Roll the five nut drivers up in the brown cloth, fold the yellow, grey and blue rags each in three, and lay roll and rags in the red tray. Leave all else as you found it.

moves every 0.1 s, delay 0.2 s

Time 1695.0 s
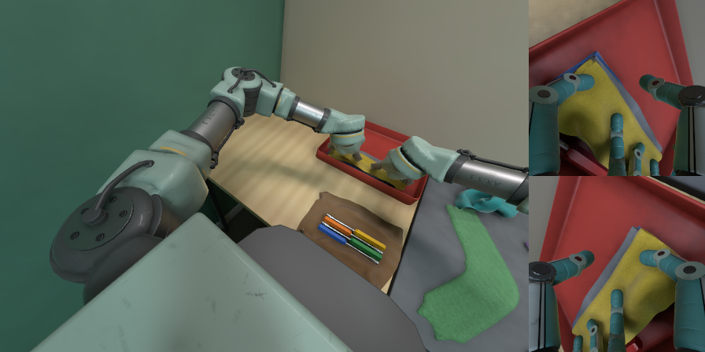C550 R606607349545571554455571446062t500461647i534519647m466520647e610544257 L576607374545571554546430555061t500539647i534481647m467481646e482547355

R504499503 L503499503
R503498504 L503499503i500499500
R503498503 L503498503
R503498503i500499500 L503498503
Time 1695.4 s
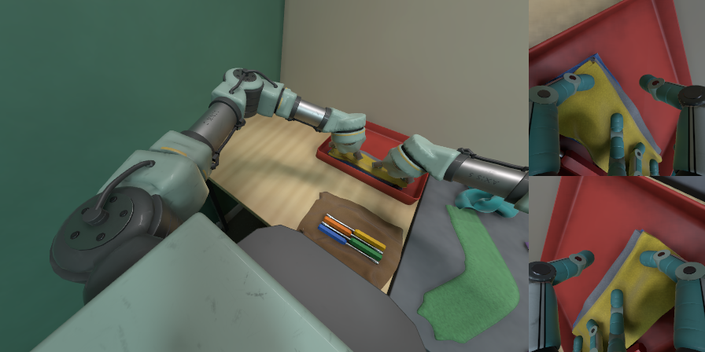C550 R608607351545571554455571446062t500461647i533520647m466520647e609545257 L577607376545571554546430555061t500539647i534481646m467481646e483547355

R503499502 L503498503
R502499502 L502499502
L501499501
R500498500
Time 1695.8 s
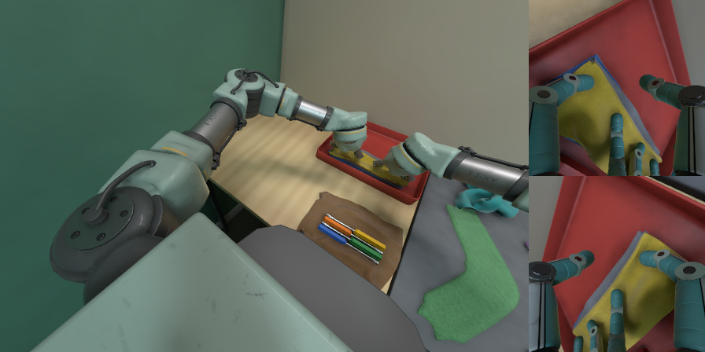C550 R609607352545571554454570446062t500461647i533519647m466520647e609545258 L579607378545571554546430555061t500539647i533480646m467481646e484547355

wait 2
R501498500 L501498500
R502498502 L502498501i501500500
R503499503 L503498502i501500501
R503499503 L503499503
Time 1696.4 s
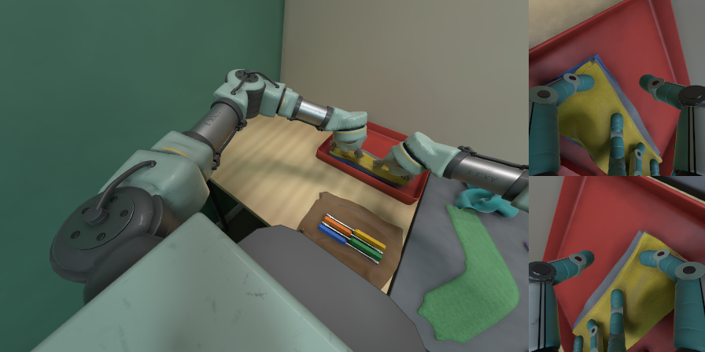C550 R609607353545571554454571446062t500461647i534519647m466520647e609545258 L579607378545571554546430555061t500539647i533480646m467481646e484548354

R503499503 L503499503
R503498503 L503499503
R504499504 L503499503
R504499504 L503498503
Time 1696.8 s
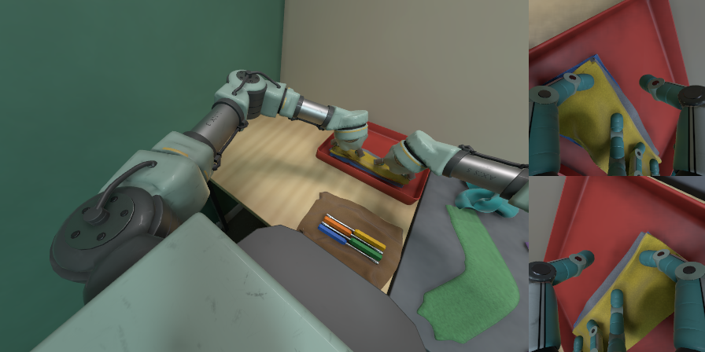C550 R610607354545571554455571446062t500461647i533519647m466520647e608546259 L580607379545571554546430555062t500539647i534481647m467481646e485548354

R504499504 L503498503
R504499503 L503498503i500500499
R503499503 L503499503
R503499503 L503499502
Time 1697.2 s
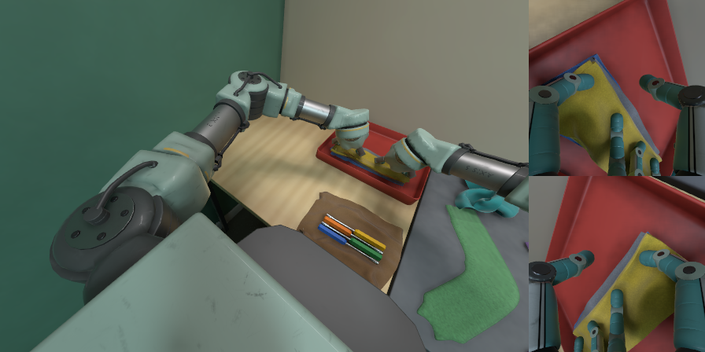C550 R612607356545571554454571446062t500461647i533519647m466520647e607546260 L581607381545571554546430555062t500539647i534481647m467481646e486548354

R503498502 L502499502
R502498501 Li500499500
R501498500 L501499501
R500499500
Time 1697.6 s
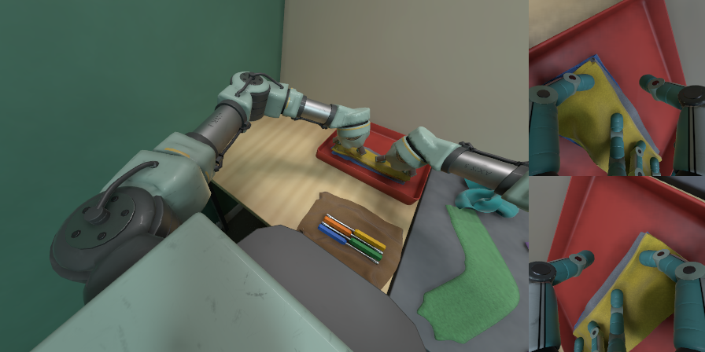C550 R613607357545571554455571446062t500461647i533519647m466520647e607547260 L582607382546571554546430555061t500539647i534481646m467481646e487549353

hold
hold
hold
Li501500501
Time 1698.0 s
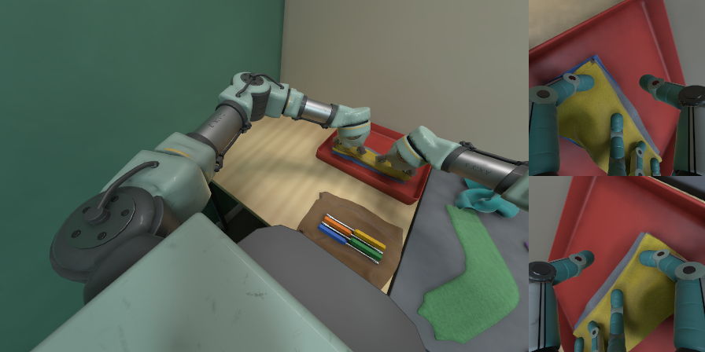C550 R613607358545571554454571446062t500461647i533519647m466520647e607547260 L583607383545571554546430555062t500539647i534480647m467481646e487549353

hold
R501499500 L501498500
R502499502 L502498502
R504499503 L503498503
R504498504 L504499504
R506498505 L505499505
R505498506 L505499506i500499500
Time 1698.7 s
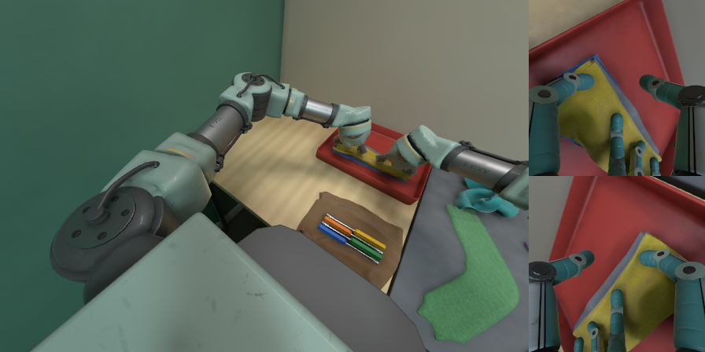C550 R614607359545571554454570446062t500461647i533519647m466520647e606548261 L584607384545571554546430555062t500539647i534481647m467481646e488549353

R506499506 L505499506
R506499505 L505498506
R506499505 L506498506
R506498505 L506498506
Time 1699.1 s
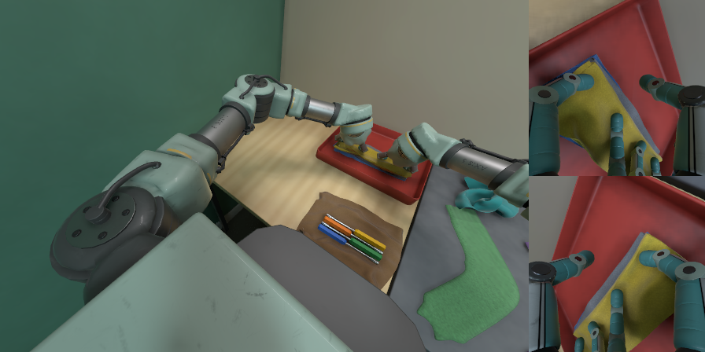C550 R617607361545571554454570446062t500461647i533519647m466520647e605548262 L586607386545571554546430555062t500539647i534480647m467481646e489550353

R505499506i501500500 L506499506i500500499
R506499506 L505498506
R506499506 L505498506
R506498505 L505498506
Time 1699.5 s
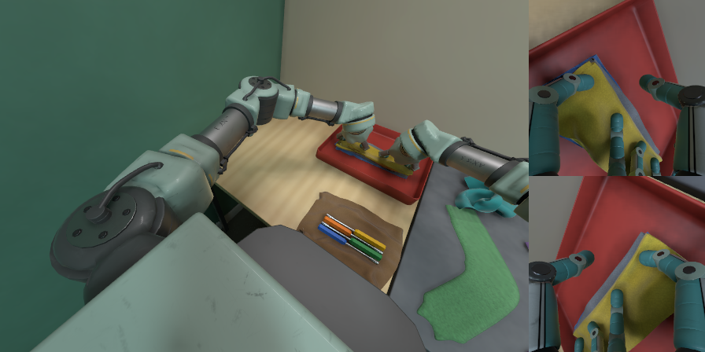C550 R619607364545571554454570446062t500461647i534519647m466520647e604549263 L588607389545571553546430555061t500539647i534480646m467481646e492550352

R506498505i500501500 L505499505
R506498505 L505499505
R506498506 L505499506i500500501
R506499506 L505498506
